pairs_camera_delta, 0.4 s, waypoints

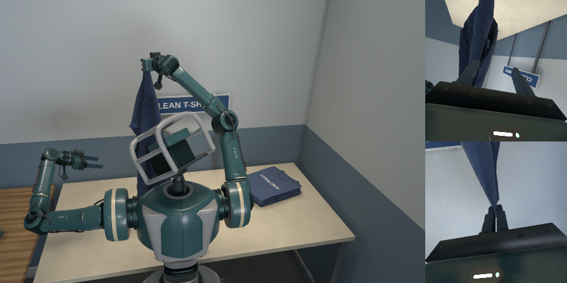R -277 -332 1381, -56 -24 80, -83 23 -51, 5. L -538 97 1538, 77 15 62, -53 -39 75, 71. Base. Camera 2045, 3 -89 -46

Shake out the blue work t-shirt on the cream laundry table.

R: position x=+0 y=+0 z=+0 rotation rx=+0.1 ry=-0.1 rz=+0.0 grip=-1 | L: position x=+13 y=-2 z=+19 rotation rx=+3.8 ry=+6.6 rz=-1.0 | base forward=+0 left=+0 turn_left=+0.0
